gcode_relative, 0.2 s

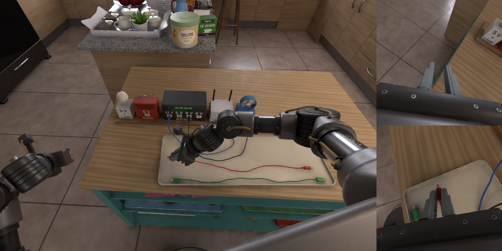R 511 -65 59, 27 57 -78, 90 -43 0, 11. L 572 319 143, 71 6 -71, 9 -100 0, 22. Camera 125 -20 712, 62 -17 -77, -27 -96 0

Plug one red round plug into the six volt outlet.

T1 G91 G1 X8.6 Y-15.4 Z9.3 A0.0 B0.0 C-8.0 S0.0
